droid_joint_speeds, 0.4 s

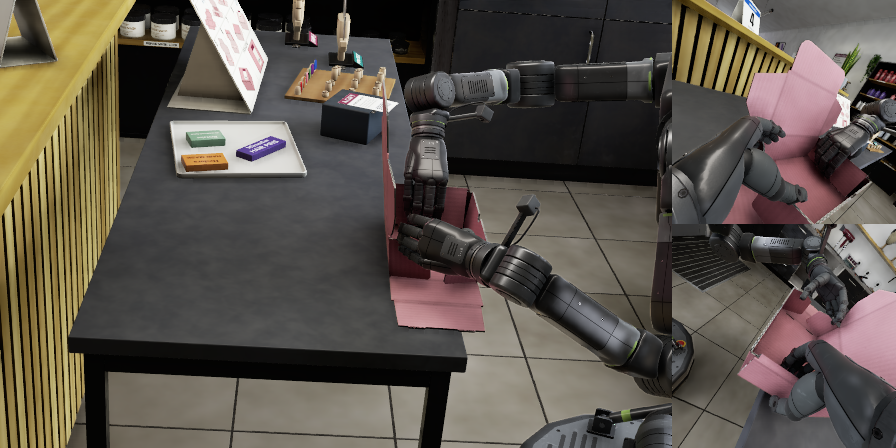R joints 88 -1 -77 67 100 -71 -46, 474 160 827, 0 -1 -100, -33 95 0, 36, tips 15 21 125, 21 72 126, 4 72 125, -13 73 122, -27 74 109. L joints -1 28 42 117 96 -69 15, 416 346 885, 30 -87 -38, -95 -22 -24, 84, tips 18 1 125, 21 -97 125, 4 -97 125, -10 -100 121, -28 -97 106. Torso joints 180. Base. Camera 121 1846 1614, 27 -86 -43, -94 -33 7

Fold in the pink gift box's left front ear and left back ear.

[0.00, 0.00, 0.00, 0.00, 0.00, 0.00, 0.00, 0.64, 0.000, 0.000, 0.000, 0.000, 0.000, 0.000, 0.000, 0.000, 0.000, 0.000, 0.000, 0.000, 0.000, 0.000, 0.000, 0.00, -0.04, -0.03, 0.02, -0.02, 0.03, -0.06, 0.75, 0.007, -0.122, -0.016, -0.003, 0.068, -0.002, 0.001, 0.041, -0.002, 0.000, 0.023, 0.001, 0.001, 0.018, 0.006, 0.000, 0.000, 0.000, 0.000]
